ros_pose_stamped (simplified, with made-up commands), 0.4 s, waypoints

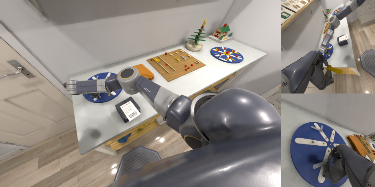R 620 49 18, 0 -1 -100, 73 -68 1, 9, tips 18 29 107, 18 62 108, 6 44 66, -10 42 59, -22 40 53. L 332 321 352, 0 0 -100, -50 87 0, 8, tips 18 -30 106, 18 -63 108, 6 -44 66, -10 -41 59, -21 -41 53. Base. Head -28 53. Camera 99 -32 586, 53 -28 -80, -47 -88 0
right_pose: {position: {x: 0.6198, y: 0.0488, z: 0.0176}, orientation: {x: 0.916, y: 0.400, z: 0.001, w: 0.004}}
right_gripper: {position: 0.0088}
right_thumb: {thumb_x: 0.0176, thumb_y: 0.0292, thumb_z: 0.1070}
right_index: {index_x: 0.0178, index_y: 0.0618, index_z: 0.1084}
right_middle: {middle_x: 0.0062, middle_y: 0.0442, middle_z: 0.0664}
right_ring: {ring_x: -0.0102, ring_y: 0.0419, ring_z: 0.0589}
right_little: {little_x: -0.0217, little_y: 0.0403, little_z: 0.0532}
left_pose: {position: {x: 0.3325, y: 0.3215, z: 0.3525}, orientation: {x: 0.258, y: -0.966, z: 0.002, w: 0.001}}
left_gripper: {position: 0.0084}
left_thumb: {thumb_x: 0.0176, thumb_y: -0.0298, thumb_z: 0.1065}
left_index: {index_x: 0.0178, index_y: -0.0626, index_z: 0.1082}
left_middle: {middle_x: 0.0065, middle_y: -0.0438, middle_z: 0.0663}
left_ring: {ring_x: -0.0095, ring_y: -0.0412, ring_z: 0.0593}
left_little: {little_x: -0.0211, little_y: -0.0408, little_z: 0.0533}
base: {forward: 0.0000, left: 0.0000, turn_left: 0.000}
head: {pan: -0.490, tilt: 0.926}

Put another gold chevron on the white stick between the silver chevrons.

right_pose: {position: {x: 0.6190, y: 0.0487, z: 0.0117}, orientation: {x: 0.916, y: 0.400, z: 0.001, w: 0.004}}
right_gripper: {position: 0.0055}
right_thumb: {thumb_x: 0.0168, thumb_y: 0.0308, thumb_z: 0.1057}
right_index: {index_x: 0.0188, index_y: 0.0588, index_z: 0.1064}
right_middle: {middle_x: 0.0062, middle_y: 0.0443, middle_z: 0.0663}
right_ring: {ring_x: -0.0103, ring_y: 0.0420, ring_z: 0.0588}
right_little: {little_x: -0.0207, little_y: 0.0403, little_z: 0.0542}
left_pose: {position: {x: 0.3324, y: 0.3214, z: 0.3525}, orientation: {x: 0.258, y: -0.966, z: 0.001, w: 0.001}}
left_gripper: {position: 0.0000}
left_thumb: {thumb_x: 0.0174, thumb_y: -0.0314, thumb_z: 0.1050}
left_index: {index_x: 0.0187, index_y: -0.0577, index_z: 0.1061}
left_middle: {middle_x: 0.0064, middle_y: -0.0438, middle_z: 0.0662}
left_ring: {ring_x: -0.0096, ring_y: -0.0413, ring_z: 0.0592}
left_little: {little_x: -0.0208, little_y: -0.0409, little_z: 0.0532}
base: {forward: 0.0002, left: 0.0000, turn_left: 0.000}
